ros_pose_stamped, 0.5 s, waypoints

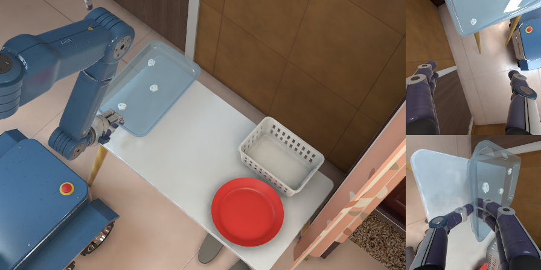R 383 -200 52, 74 5 -67, 67 5 74, 0, tips 0 -8 144, 12 7 147, -12 7 147. L 628 35 208, 9 -30 -95, -92 33 -19, 126, tips 0 75 145, 12 -74 147, -12 -74 147. Camera -133 -809 1541, 39 24 -89, 63 -77 7
right_pose: {position: {x: 0.3825, y: -0.2000, z: 0.0519}, orientation: {x: 0.623, y: 0.668, z: 0.298, w: 0.277}}
right_gripper: {position: 0.0000}
right_thumb: {thumb_x: 0.0000, thumb_y: -0.0080, thumb_z: 0.1438}
right_index: {index_x: 0.0115, index_y: 0.0071, index_z: 0.1468}
right_middle: {middle_x: -0.0115, middle_y: 0.0069, middle_z: 0.1473}
left_pose: {position: {x: 0.6281, y: 0.0352, z: 0.2082}, orientation: {x: 0.559, y: -0.814, z: 0.151, w: 0.047}}
left_gripper: {position: 0.1261}
left_thumb: {thumb_x: 0.0000, thumb_y: 0.0751, thumb_z: 0.1455}
left_index: {index_x: 0.0115, index_y: -0.0741, index_z: 0.1465}
left_middle: {middle_x: -0.0115, middle_y: -0.0741, middle_z: 0.1465}

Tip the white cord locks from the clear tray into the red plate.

right_pose: {position: {x: 0.3831, y: -0.2002, z: 0.0594}, orientation: {x: 0.622, y: 0.667, z: 0.301, w: 0.279}}
right_thumb: {thumb_x: 0.0000, thumb_y: 0.0155, thumb_z: 0.1302}
right_index: {index_x: 0.0115, index_y: -0.0153, index_z: 0.1343}
right_middle: {middle_x: -0.0115, middle_y: -0.0172, middle_z: 0.1341}
left_pose: {position: {x: 0.6283, y: 0.0350, z: 0.2081}, orientation: {x: 0.562, y: -0.813, z: 0.147, w: 0.043}}
